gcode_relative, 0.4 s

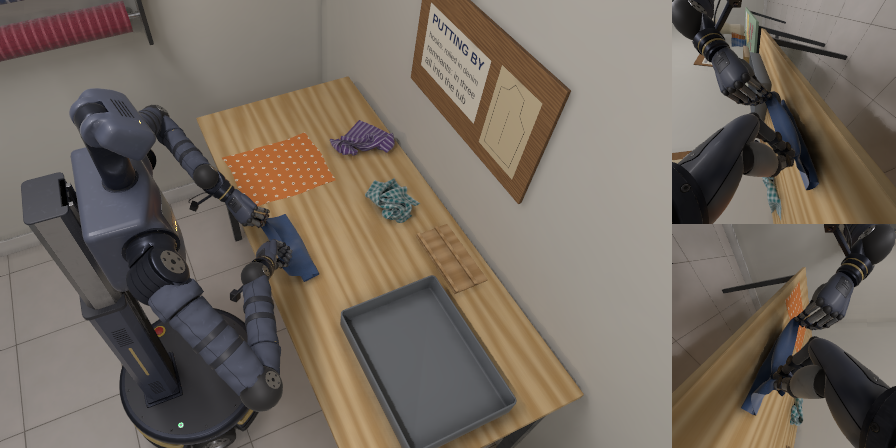R 384 -71 84, 64 7 -76, -9 100 2, 0, tips 15 40 126, 22 51 126, 4 47 125, -12 47 122, -28 49 109. L 369 103 83, 64 5 -77, -8 100 0, 0, tips 14 -40 125, 23 -48 125, 7 -49 126, -12 -47 122, -28 -49 109. Base. Camera 181 -938 1414, 24 56 -79, 92 -38 1

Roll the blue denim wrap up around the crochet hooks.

T1 G91 G1 X-4.8 Y-0.2 Z-9.7 A1.1 B-13.1 C-0.2 S0.0
T2 G91 G1 X-4.3 Y0.4 Z-9.9 A1.1 B-13.1 C-0.1 S0.4
